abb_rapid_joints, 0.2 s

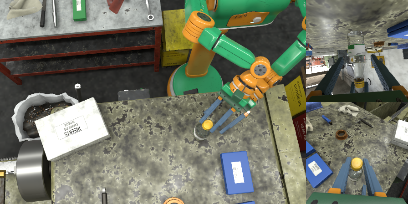R joints 128 16 -116 78 -100 97 101, 501 -205 173, 49 -58 -65, -76 -65 0, 30. L joints 123 -9 -145 86 -51 -23 -168, 477 -163 87, 47 -80 -38, 86 51 0, 71. Torso joints 945. Camera 670 -399 1063, -28 3 -96, 10 99 1
T_ROB_R: MoveAbsJ [127.6,15.8,-115.6,77.6,-100.4,96.5,100.7], vmax, fine, tool0;
T_ROB_R: g_MoveTo 30.5;
T_ROB_L: MoveAbsJ [123.3,-8.5,-145.4,86.2,-50.7,-22.8,-168.1], vmax, fine, tool0;
T_ROB_L: g_MoveTo 71.0;
Set_torso [945.4];

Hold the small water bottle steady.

T_ROB_R: MoveAbsJ [127.6,15.9,-115.5,77.7,-100.3,96.5,100.7], vmax, fine, tool0;
T_ROB_R: g_MoveTo 22.0;
T_ROB_L: MoveAbsJ [116.1,-13.0,-143.4,74.1,-53.9,-18.1,-165.6], vmax, fine, tool0;
